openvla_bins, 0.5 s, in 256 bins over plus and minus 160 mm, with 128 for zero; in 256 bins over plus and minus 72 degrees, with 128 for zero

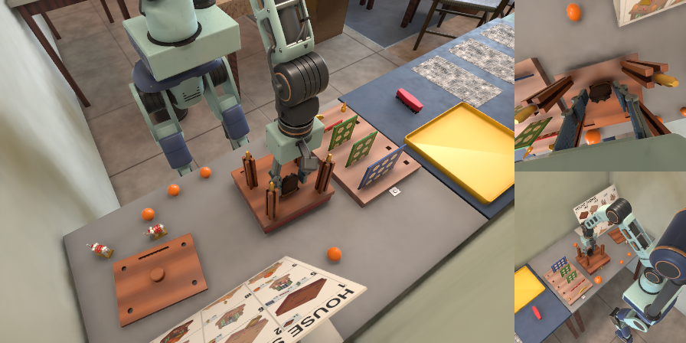R 76 23 662, 4 59 81, -88 41 -25, 58. Base. Camera 629, -4 -58 -81

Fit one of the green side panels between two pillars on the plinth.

127 104 95 128 128 128 107 128 128 128
